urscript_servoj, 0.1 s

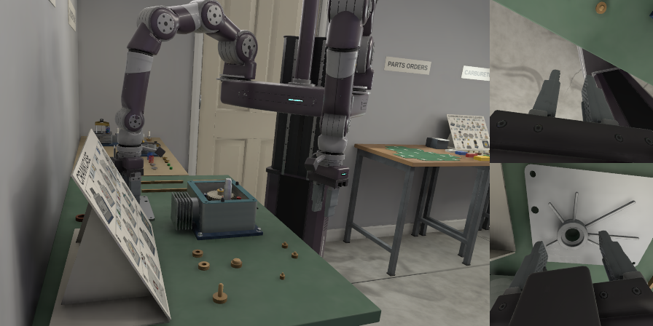R joints 18 62 32 77 1 9 4, 416 -303 54, 0 0 -100, -40 -91 0, 74. L joints 9 24 75 95 0 -14 148, 245 218 101, 0 0 -100, -39 -92 0, 32. Torso joints 907. Base. Camera 1172 485 426, -85 -47 -23, -50 86 8
servoj([0.3146, 1.0811, 0.5532, 1.3491, 0.0258, 0.1602, 0.0766]) # right
rq_move(55) # right
servoj([0.1594, 0.4206, 1.3084, 1.6513, 0.0022, -0.2381, 2.5779]) # left
rq_move(167) # left
set_torso([0.907])
set_base([0.000, 0.000, 0.0000])

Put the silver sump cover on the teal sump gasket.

servoj([0.3115, 1.1194, 0.5444, 1.3192, -0.0282, 0.1629, 0.1330]) # right
rq_move(87) # right
set_base([0.000, 0.000, 0.0001])
